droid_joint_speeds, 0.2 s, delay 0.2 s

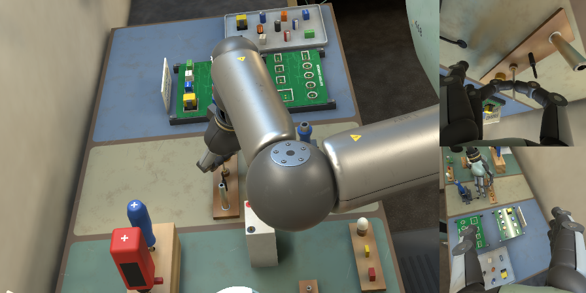R joints 20 99 5 104 -70 47 139, 476 -393 1140, 36 65 -67, 93 -33 17, 126, tips 0 -75 145, 23 74 147, 0 74 147, -23 74 147. L joints 96 21 -98 110 -67 -9 35, 497 -33 870, 20 -26 -94, 80 60 0, 0, tips 0 11 128, 23 -81 143, 0 -6 131, -23 -80 144. Torso joints 658. Camera 454 727 1692, 4 -70 -72, -99 8 -13

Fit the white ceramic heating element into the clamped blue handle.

[0.02, -0.01, -0.01, 0.00, -0.01, 0.00, 0.00, 0.00, 0.000, 0.000, 0.000, 0.000, 0.000, 0.000, 0.000, 0.000, 0.000, 0.000, 0.000, 0.000, 0.11, 0.02, 0.10, 0.03, -0.10, 0.15, 0.02, 1.00, 0.000, 0.000, 0.000, 0.000, 0.000, 0.000, 0.000, 0.000, 0.000, 0.000, 0.000, 0.000, 0.000]
